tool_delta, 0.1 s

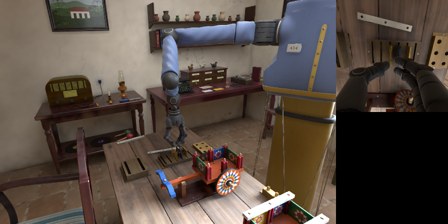R 21 558 1003, 2 100 0, 92 -2 39, 11, tips 0 -17 177, 15 16 178, -15 16 178. Base. Camera 676, -1 34 94, 100 4 0

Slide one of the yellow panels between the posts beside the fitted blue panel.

R509494520501500500499t500500500i500500500m500500500 B500500500
